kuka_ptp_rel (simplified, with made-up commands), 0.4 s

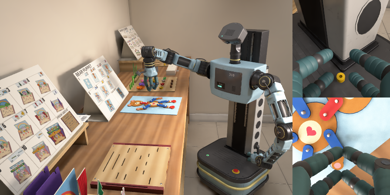R joints 117 34 -97 67 -71 107 -51, 539 -226 862, -3 0 -100, -9 -100 0, 0, tips 19 -5 130, 19 8 130, -19 7 130, -19 -7 130. L joints 21 41 -119 73 -27 41 104, -30 133 300, -59 -70 -40, -77 64 0, 21, tips 19 18 131, 19 -19 131, -19 -19 131, -19 19 131. Torso joints 396. Base. Camera 1344 884 1343, -53 -77 -37, -81 59 -7

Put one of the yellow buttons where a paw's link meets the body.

R: PTP_REL {A1 -0.03, A2 0.05, A3 -0.01, A4 0.03, A5 -0.02, A6 -0.04, A7 -0.03}
L: PTP_REL {A1 -0.56, A2 -0.86, A3 0.29, A4 -1.29, A5 0.28, A6 0.27, A7 -0.29}
